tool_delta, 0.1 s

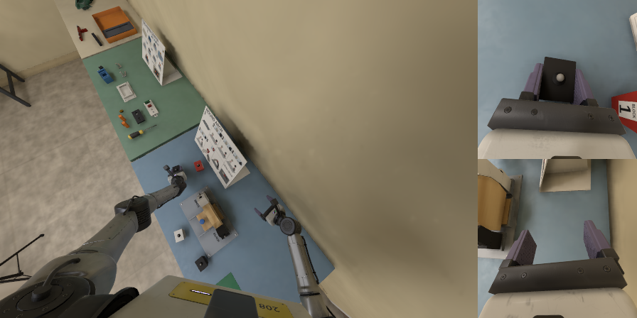R 125 843 87, -57 58 59, 72 0 69, 80. L -393 972 312, -33 57 75, 92 0 40, 45. Base. Head 10 68. Camera 1803, 0 93 37, 100 0 0

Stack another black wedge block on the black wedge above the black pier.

R500500500 L514501489500500499490 B500500500
